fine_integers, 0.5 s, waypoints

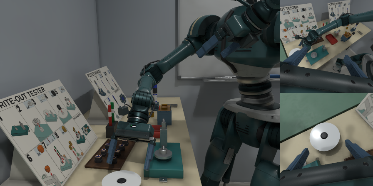R 569 56 56, 46 44 -77, 69 -72 1, 110. L 322 133 370, 24 -76 -61, -97 -25 -6, 110. Base. Camera 804 661 402, -41 -89 -20, -90 43 -3
56931,5619,5607,-25398,-10274,-9222,10976,32153,13272,37007,19090,-15220,9992,11000,0,0,0

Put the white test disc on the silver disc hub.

59045,8131,2477,-25463,-10171,-9245,10976,32152,13268,37003,19090,-15219,9990,11000,12,-6,2
